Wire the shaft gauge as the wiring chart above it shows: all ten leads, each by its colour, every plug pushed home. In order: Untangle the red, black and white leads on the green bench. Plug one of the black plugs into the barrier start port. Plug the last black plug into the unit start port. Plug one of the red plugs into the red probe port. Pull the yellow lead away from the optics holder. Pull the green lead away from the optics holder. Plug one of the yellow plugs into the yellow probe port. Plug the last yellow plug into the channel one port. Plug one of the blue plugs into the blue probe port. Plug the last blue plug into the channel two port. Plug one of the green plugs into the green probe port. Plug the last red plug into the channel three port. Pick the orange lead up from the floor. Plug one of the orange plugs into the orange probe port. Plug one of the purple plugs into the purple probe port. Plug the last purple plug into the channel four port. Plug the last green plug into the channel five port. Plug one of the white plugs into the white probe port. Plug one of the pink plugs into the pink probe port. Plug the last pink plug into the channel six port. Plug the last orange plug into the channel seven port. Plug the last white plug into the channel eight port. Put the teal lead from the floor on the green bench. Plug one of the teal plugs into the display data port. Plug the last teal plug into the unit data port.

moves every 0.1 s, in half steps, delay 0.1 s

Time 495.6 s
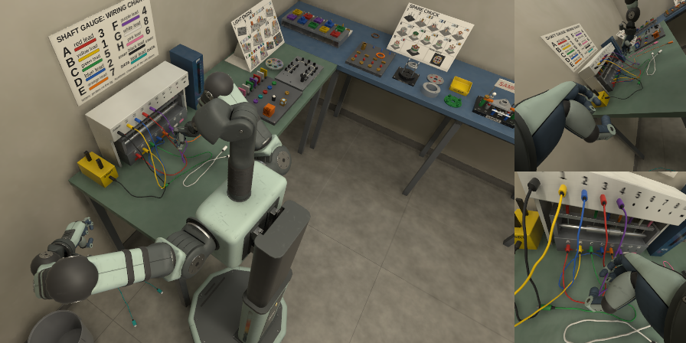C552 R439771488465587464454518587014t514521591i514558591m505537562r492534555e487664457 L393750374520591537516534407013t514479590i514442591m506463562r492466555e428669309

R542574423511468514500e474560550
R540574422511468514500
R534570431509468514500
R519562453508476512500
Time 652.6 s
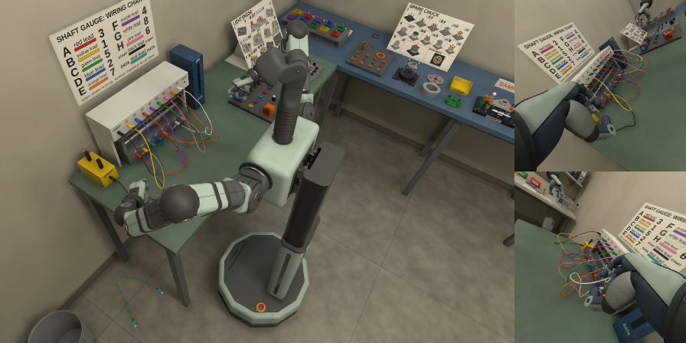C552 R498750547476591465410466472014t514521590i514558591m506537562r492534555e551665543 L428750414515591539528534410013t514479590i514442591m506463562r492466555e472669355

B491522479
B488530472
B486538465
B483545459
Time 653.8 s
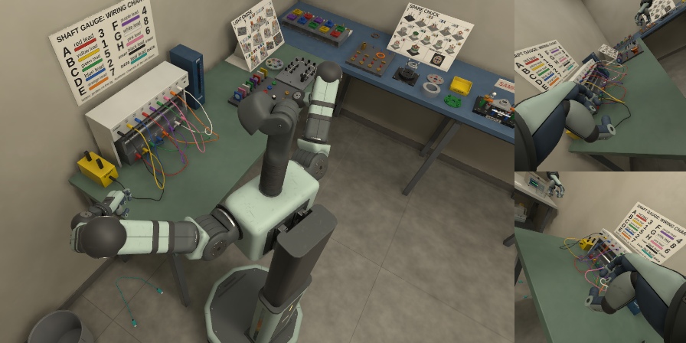C552 R525750501465591476406465506014t514521590i514558591m506537562r492534555e574665479 L414750401528591531494534406013t514479590i514442591m506463562r492466555e433669330

B475570436
B476567438
B477565441
B478561444
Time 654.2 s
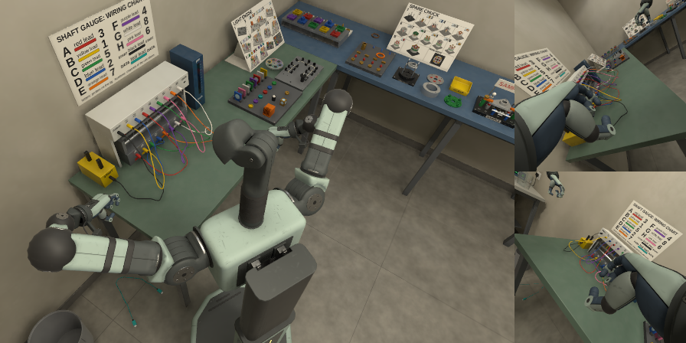C552 R533750471461591484409466525014t514521590i514558591m506537562r492534555e576665435 L403750396534591525475534409013t514479590i514442591m506463562r492466555e405669322

B480556449
B481551453
B483545458
B485538464
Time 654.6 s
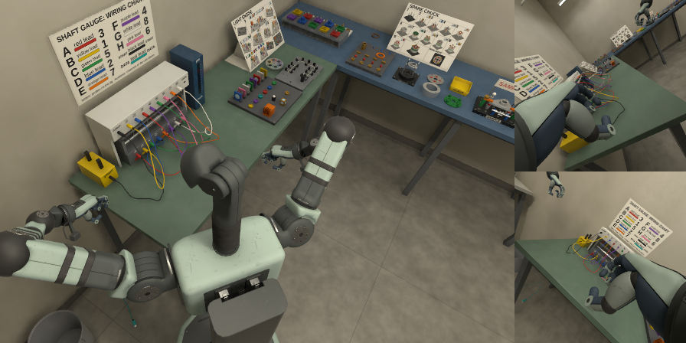C552 R534750452459591489413466536014t514521590i514558591m506537562r492534555e573665415 L395750394537591520464534413013t514479590i514442591m506463562r492466555e391669321

B488531472
B491524478
B494516485
B497507493
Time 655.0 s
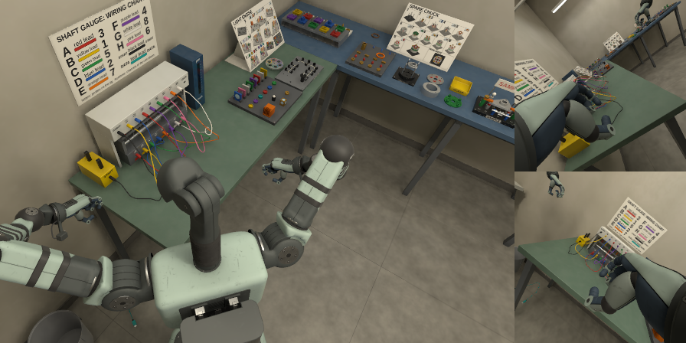C552 R533750437459591493417466544014t514521590i514558591m506537562r492534555e569665397 L390750394538591517456534417013t514479590i514442591m506463562r492466555e378669321

hold
hold
hold
R501502496 L501504496
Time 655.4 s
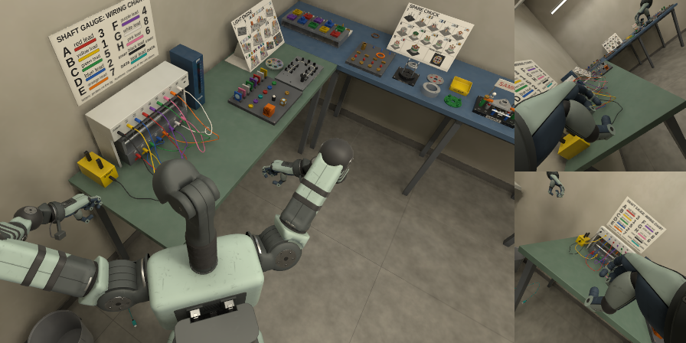C552 R534750437458591493418466545014t514521590i514558591m506537562r492534555e568665396 L390750394538591517455534417013t514479590i514442591m506463562r492466555e378669321

R497508495e500512502 L497510495e500512502
R497516495e500520500 L499518496e500520500
R500524498e498526500 L500524498e500528500
R502530498e500532500 L502528498e500532500
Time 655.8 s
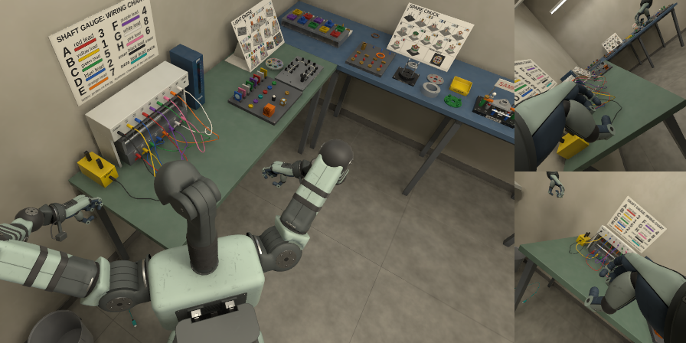C552 R533752437458591493417466545014t514521590i514558591m506537562r492534555e568667396 L390752394538591517455534417013t514479590i514442591m506463562r492466555e378671321

R502536498e500538500 L502536498e500538502
R502542498e500544502 L500542498e500544502
R500548498e501548504 L500548498e497548504
R500554498e503552507 L500552498e495550505
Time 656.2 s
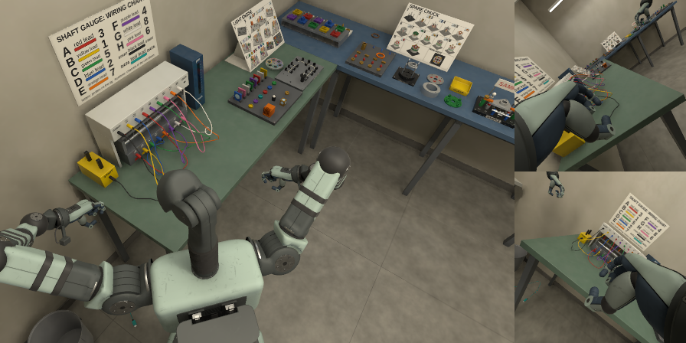C552 R534761437458591493417466545014t514521590i514558591m506537562r492534555e568677396 L390761394538591517455534417013t514479590i514442591m506463562r492466555e378681321

R500550498e501550504 L500550498e495548505
R502546498e499546504 L500546498e497546504
R500542498e500544502 L500542498e500544502
R500540498e500544500 L502540498e500544500
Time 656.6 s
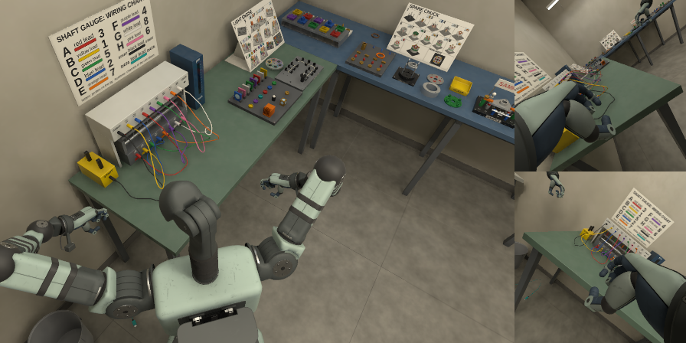C552 R534770437458591493417466545014t514521590i514558591m506537562r492534555e569684397 L390770394538591517455534417013t514479590i514442591m506463562r492466555e377688322

R500540498e500544500 L502542498e500544500
R500542498e500544502 L500542498e500544502
R500542498e500542502 L500540498e500542502
R500540498e500542500 L500538498e500542500
